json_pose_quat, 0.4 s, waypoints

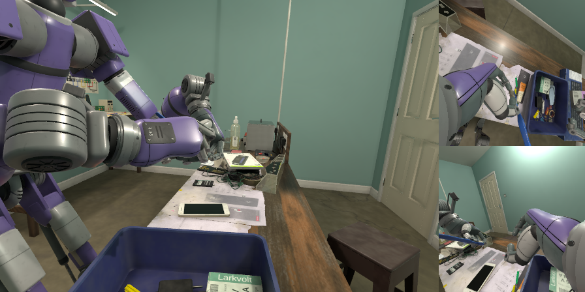R 483 -148 230, 4 83 -56, 90 22 39, 12, tips 17 28 107, 17 66 108, 6 44 74, -10 40 66. L 473 -5 194, -13 -84 -53, -68 -31 66, 10, tips 17 -29 107, 18 -63 109, 6 -45 63, -10 -42 56. Base. Camera 598 -549 329, -15 97 -20, 99 16 5
{"right": {"position": [0.483, -0.148, 0.230], "rotation": [0.234, -0.474, -0.744, -0.409], "gripper": 0.012, "thumb": [0.017, 0.028, 0.107], "index": [0.017, 0.066, 0.108], "middle": [0.006, 0.044, 0.074], "ring": [-0.010, 0.040, 0.066]}, "left": {"position": [0.473, -0.005, 0.194], "rotation": [0.469, 0.800, -0.352, 0.126], "gripper": 0.010, "thumb": [0.017, -0.029, 0.107], "index": [0.018, -0.063, 0.109], "middle": [0.006, -0.045, 0.063], "ring": [-0.010, -0.042, 0.056]}, "base": [0.000, 0.000, 0.000]}

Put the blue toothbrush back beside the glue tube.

{"right": {"position": [0.481, -0.213, 0.213], "rotation": [0.138, -0.532, -0.800, -0.242], "middle": [0.006, 0.043, 0.074]}, "left": {"position": [0.462, -0.015, 0.155], "rotation": [0.278, 0.842, -0.456, 0.073], "gripper": 0.000, "thumb": [0.017, -0.031, 0.105], "index": [0.019, -0.057, 0.106]}}
